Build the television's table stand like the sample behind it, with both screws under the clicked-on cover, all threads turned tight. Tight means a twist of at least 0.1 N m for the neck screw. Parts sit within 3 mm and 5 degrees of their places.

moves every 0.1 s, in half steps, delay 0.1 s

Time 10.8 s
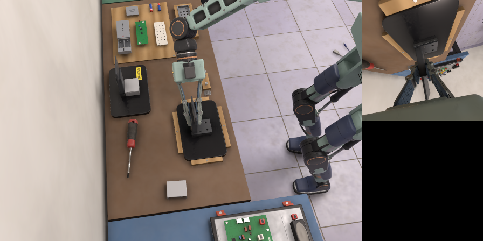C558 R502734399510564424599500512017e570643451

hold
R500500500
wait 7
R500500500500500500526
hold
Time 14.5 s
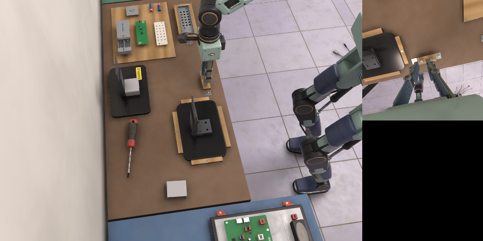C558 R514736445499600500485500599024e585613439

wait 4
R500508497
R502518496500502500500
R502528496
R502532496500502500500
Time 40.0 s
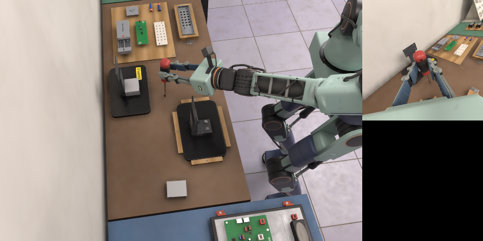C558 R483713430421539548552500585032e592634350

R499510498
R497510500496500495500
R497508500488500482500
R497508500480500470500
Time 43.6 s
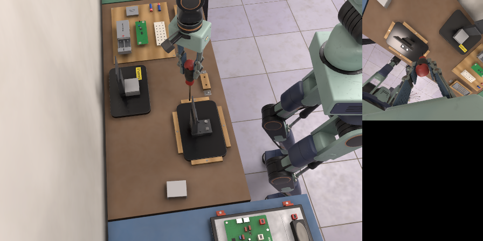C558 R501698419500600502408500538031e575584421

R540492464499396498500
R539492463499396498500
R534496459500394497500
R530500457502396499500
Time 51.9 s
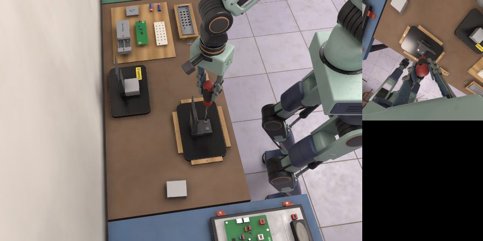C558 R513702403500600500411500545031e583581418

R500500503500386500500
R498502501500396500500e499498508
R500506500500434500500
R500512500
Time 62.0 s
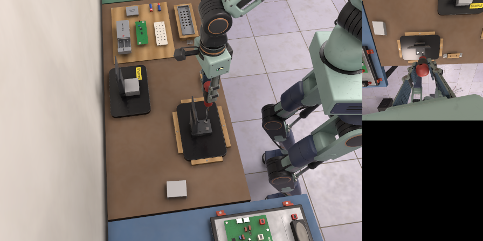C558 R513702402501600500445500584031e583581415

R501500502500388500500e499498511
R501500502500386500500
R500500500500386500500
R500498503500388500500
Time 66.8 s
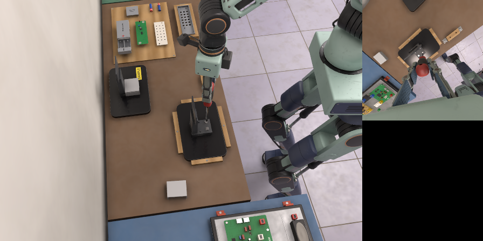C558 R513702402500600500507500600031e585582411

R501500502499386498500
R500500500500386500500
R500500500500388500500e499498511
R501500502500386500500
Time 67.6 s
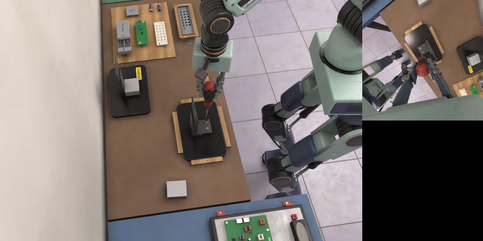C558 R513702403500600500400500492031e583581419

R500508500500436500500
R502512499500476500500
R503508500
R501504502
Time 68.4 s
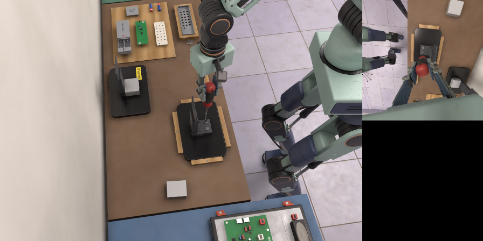C558 R513704403499600500410499457031e582581420

R500504497500616500500
R500504497500616500500e501504473
R499504498500616500500
R499504498500616500500
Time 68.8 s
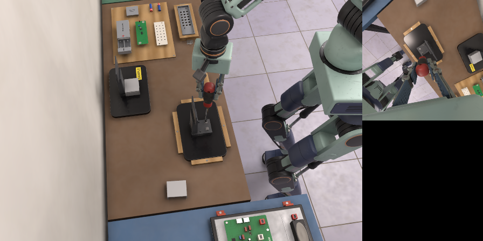C558 R513704402499600500408499539031e583581415

R500504500500616500500
R500504500500616500500
R500504500500616500500
R500504500500616500500e502508470
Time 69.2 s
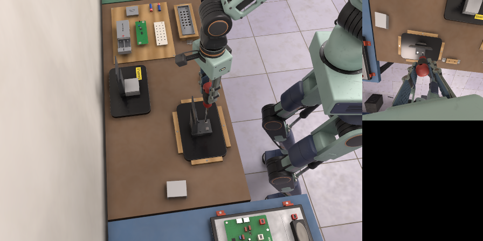C558 R513704402500600500459500591031e583582412

R498504501499616498500
R500504500500614500500
R500504500500616500500
R500504500500616500500
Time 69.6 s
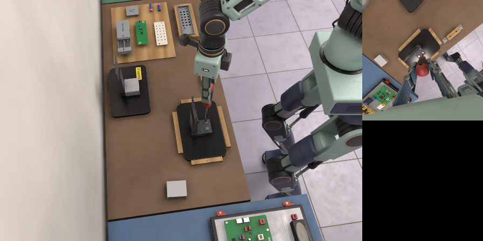C558 R513704402500600500551500586031e585583406

R498504501500616500500e502512465
R501504502502616499500
R501504502502616499500
R501504502500616500500
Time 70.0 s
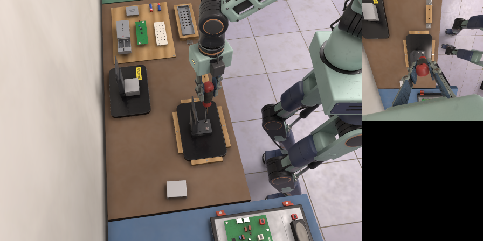C558 R512704403500600499599500517031e586585399

R501504502502616499500
R503504500502614499500e505522452
R503504500502614499500
R503504500502608499500
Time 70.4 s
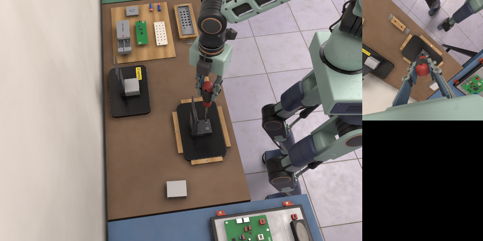C558 R512704403499600499584500445031e587588393

R503496500502568499500
R503490500502518499500
R502490499502458499500
R499496498500410500500
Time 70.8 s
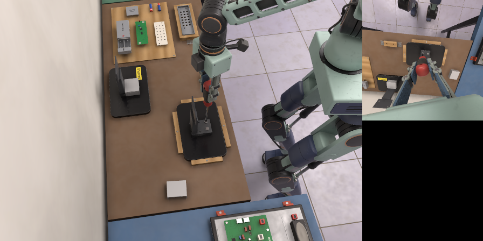C558 R513703403500600500552500415031e588589389

R497500500499392498500
R497498500499388498500
R497498497500386500500
R499498498498388501500e496488529
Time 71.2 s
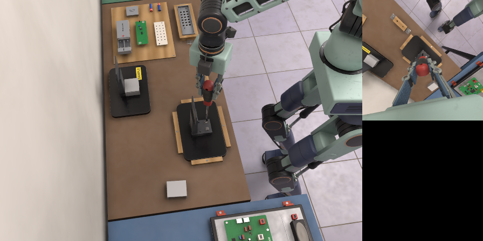C558 R513703403500600500598500479031e586585398

R499500498497388500500
R500500497499388498500
R500498497500388500500
R502498499500386500500
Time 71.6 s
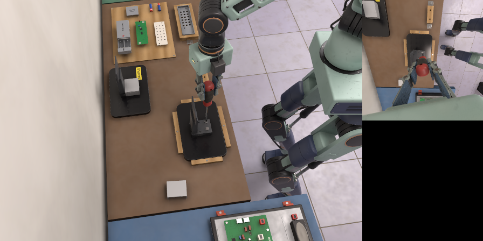C558 R513703402500600500580500560031e585583404

R502500499500386500500
R502500499499388498500
R502500499499388498500
R500498500500386500500
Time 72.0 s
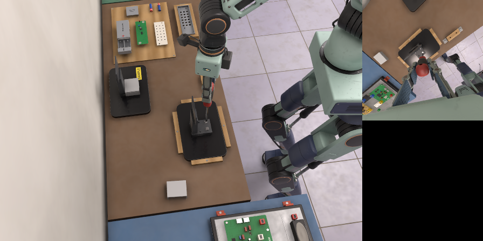C558 R513703402501600500507500600031e584582410

R501500502500388500500e499498514
R503500500500388500500
R503500500500386500500
R501498502500386500500
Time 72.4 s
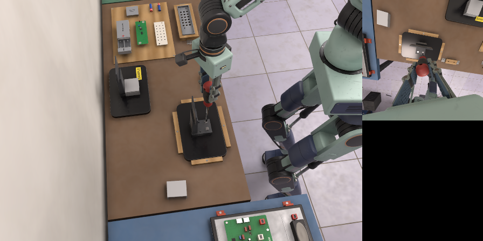C558 R513703402500600500437500578031e584582413

R501500502500386500500
R500500500502388499500
R501500502502386499500
R500500503499394498500
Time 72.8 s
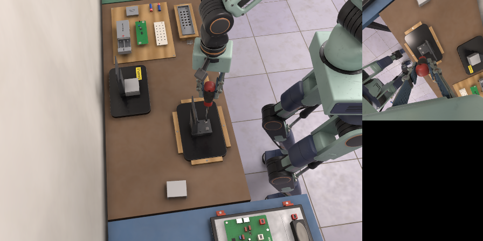C558 R513703402500600500400500504031e583581418

R500506503499434498500
R500512500500478500500
R500510497
R503506500500500500500
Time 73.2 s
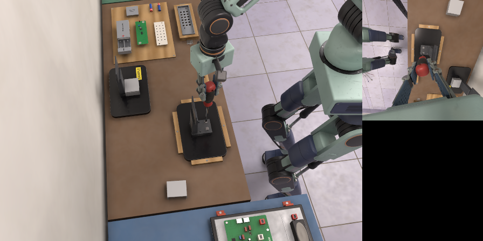C558 R513704403500600500411500454031e582581420

hold
hold
R500504497502548499500
R500504497502596499500e501504476
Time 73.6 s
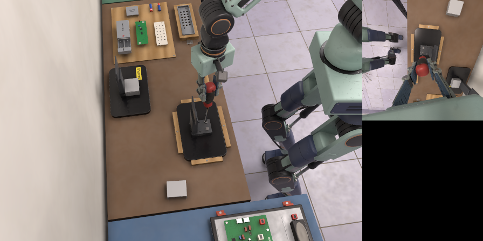C558 R513704403499600500411499454031e582581420

R500504497500612500500
R500504497500616500500
R500504497500614500500
R500504497499614498500
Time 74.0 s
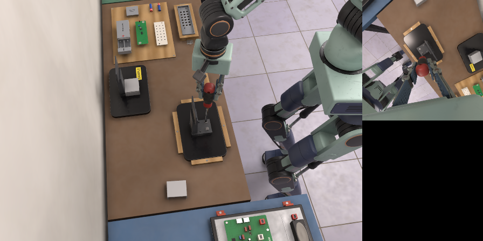C558 R513704402499600501408499539031e583582415

R499504498499614498500
R499504498499616498500e502506470
R500504497500614500500
R500504497500614500500
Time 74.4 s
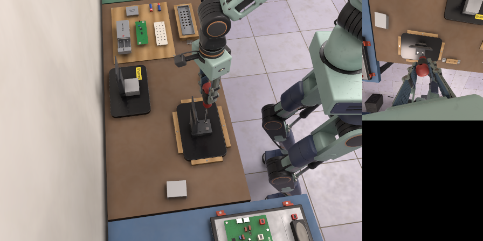C558 R513704402500600500459500591031e583582411

R500504500498616501500
R498504501497616500500
R499504498499616498500
R499504498500616500500
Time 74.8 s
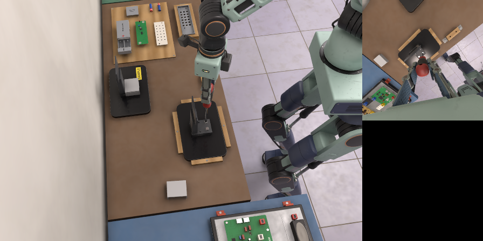C558 R512704402500600500542500591031e584583406

R500504500500616500500e506512464
R501504502498616501500
R500504500500616500500
R500504500500616500500
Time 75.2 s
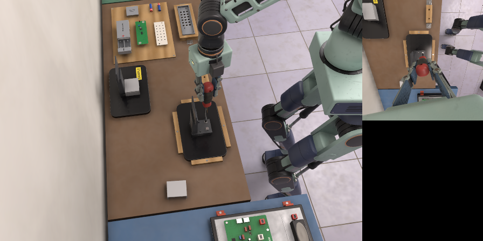C558 R512704403500600500599500517031e585586397

R501504502500614500500
R503504500501616502500e508520452
R503504500503614500500
R502504499502608499500
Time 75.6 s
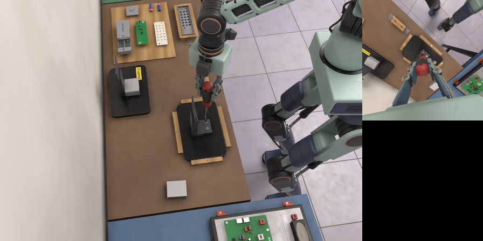C558 R512704403500600499577500436031e587590389

R501496502502568499500
R502490499502516499500
R500490500500458500500
R499496498500410500500
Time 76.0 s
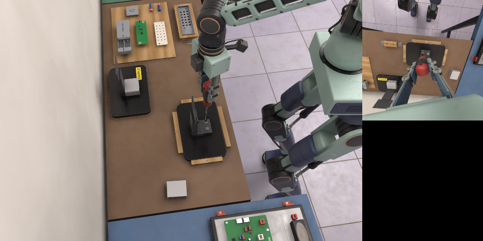C558 R513703403500600500548500412031e588591386

R497498500500390500500
R497498497499388498500
R497498497497388500500e492486535
R499500498497386500500
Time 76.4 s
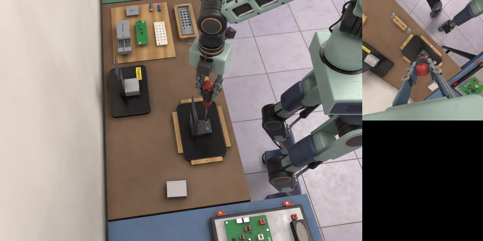C558 R512703403500600500595500468031e587587395

R500500497500386500500
R500500497500386500500
R500500497500386500500
R502498499499388498500
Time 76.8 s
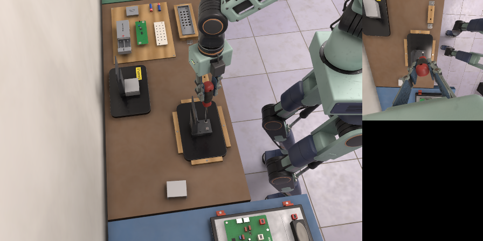C558 R512703402500600500580500560031e585584403

R502498499499388498500
R502500499499388498500
R503500500500388500500e500496518
R503500500500386500500
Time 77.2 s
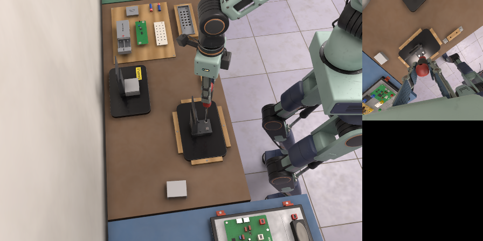C558 R513703402501600500507500600031e584583409

R503498500500388500500
R502498499500386500500
R503500500499386498500
R501500502499386498500
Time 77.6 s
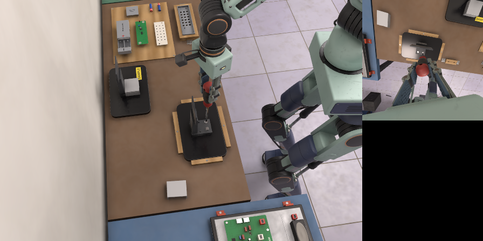C558 R513703402500600500429500570031e584582414

R500500503500388500500
R501500502500388500500
R501500502500386500500
R500500503500394500500e498500510
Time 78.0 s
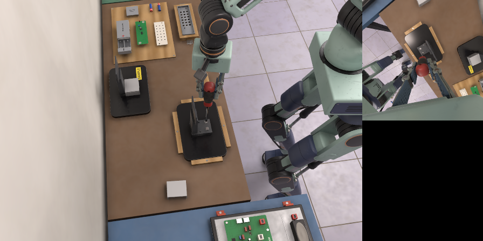C558 R513703402500600500400500504031e583581417

R500506503500434500500
R500512500500476500500
R500510500
hold
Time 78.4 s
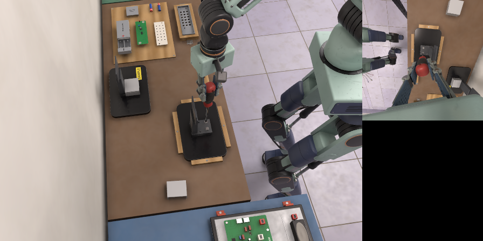C558 R513704403500600500411500454031e582581419

hold
R502504499500548500500
R502504499500596500500
R500504497500614500500
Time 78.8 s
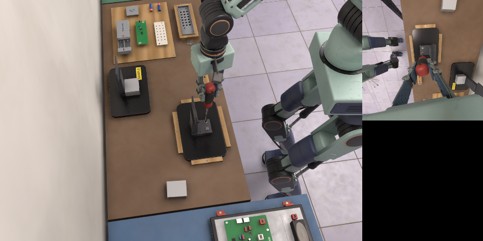C558 R513704402499600500401499486031e582581417

R500504497502616499500
R500504497500616500500
R502504499500616500500
R500504500499616498500e500506472
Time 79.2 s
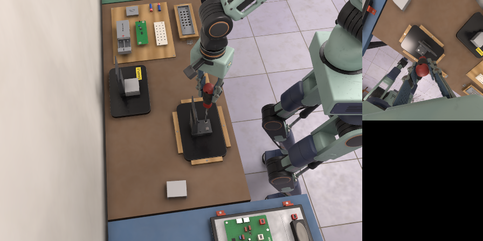C558 R513704402499600501418499557031e583582414

R500504500499616498500
R500504497500614500500
R502504499500614500500
R500504500499618498500
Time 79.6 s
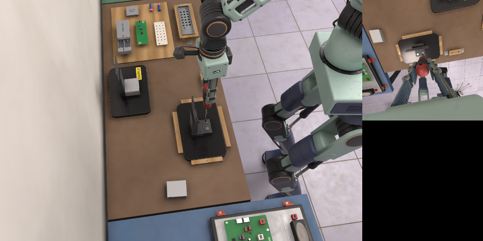C558 R513704402499600501489499599031e584583409

R500504500499616498500
R502504499500616500500e503512466
R502504499500616500500
R500504500499616498500
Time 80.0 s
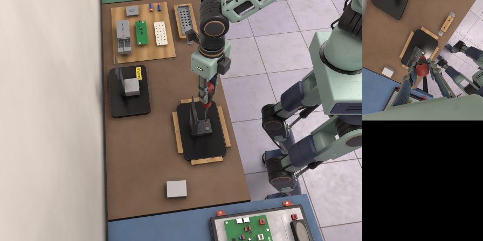C558 R512704402499600500569500573031e585584404

R500504500499616498500
R502504499500614500500e504514461
R503504500500614500500
R503504500500616500500
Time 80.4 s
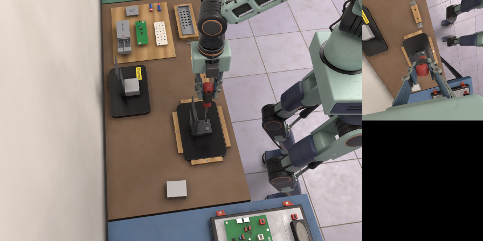C558 R512704403500600500600500496031e586586397

R503504500500616500500
R502504499502618499500e505528447
R500500500500482500500
hold
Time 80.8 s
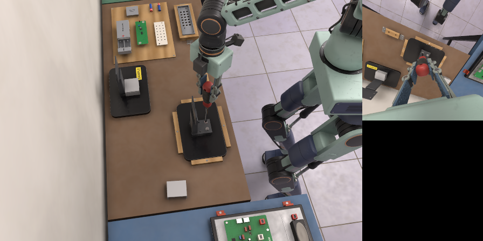C558 R513704403499600500583501444031e587589390

hold
hold
hold
R499500498500506500500
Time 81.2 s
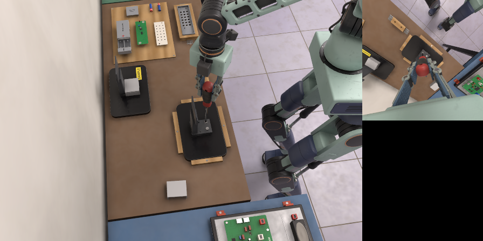C558 R513704403499600499588500453031e587588391

R500498500500510500500
R500494500500508500500
R500492500
R500494500
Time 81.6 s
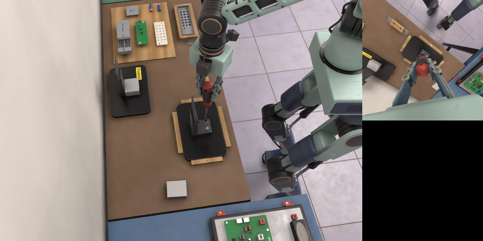C558 R513704403499600500586500449031e587589391

hold
hold
R500484500
R500474500500498500500
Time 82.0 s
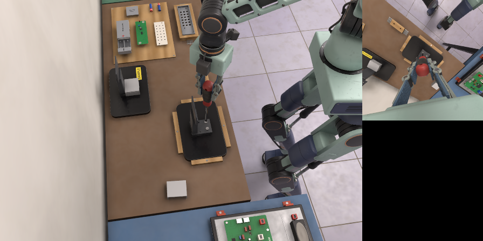C558 R513703403499600500586500449031e587588391

R499480498500484500500
R500494497500464500500
R499500496500436500500
R502500496500410500500
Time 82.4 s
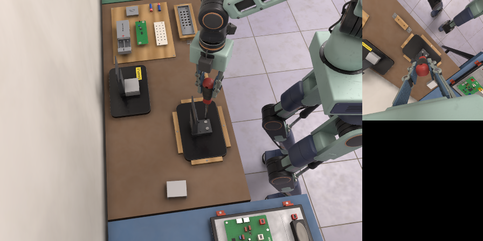C558 R513700402499600500597501475031e589586395

R501500494500396500500
R501500494500390500500
R499500493500386497500
R501498494500386497500
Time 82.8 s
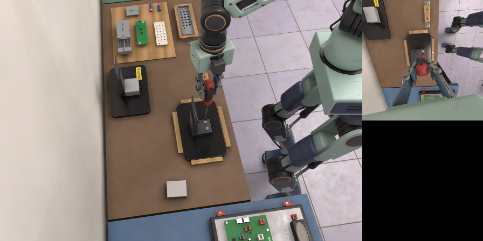C558 R513700401500600500585500553031e587583402

R501500494500386500500e496494521
R502500493498388501500
R502500493500388500500
R501500494502386499500
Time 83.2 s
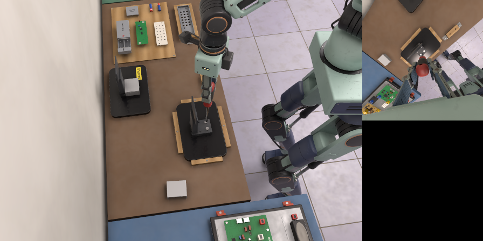C558 R513700400500600500526500597031e587582406

R501500494500386497500
R503500495499386498500
R502498496500388500500
R502498496500388500500e499498511
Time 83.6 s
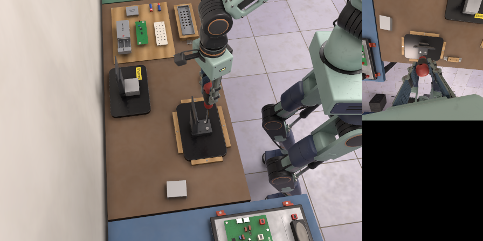C558 R513700399500600500443500582031e585581411

R501500494499386498500
R501500494499386498500
R500500497500386500500
R501500494500388500500
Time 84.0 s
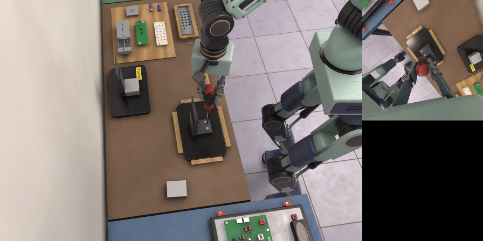C558 R514700398500600500401500511031e585581414

R501500494500386500500
R501500494500388500500
R502500496499392498500
R502500496499398498500e498500507
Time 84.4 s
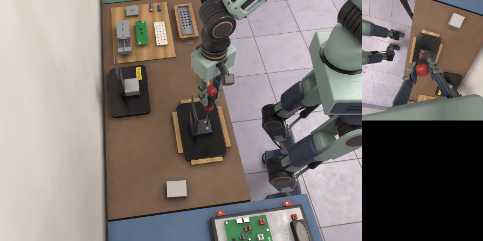C558 R514700396500600500426500433031e584581418

R500500497500422500500
R500500497500450500500
R500500500500476500500
R500500500500492500500
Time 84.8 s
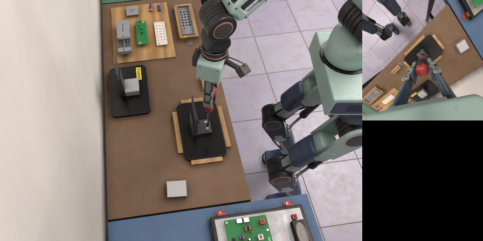C558 R514700396500600500469500405031e583581419

hold
hold
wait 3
R500504500
R500508500
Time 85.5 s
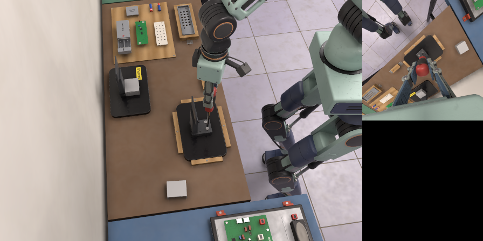C558 R514700396500600500470500405031e583581419

R500514500
R500518500500508500500
R500512500500546500500
R500504500500588500500
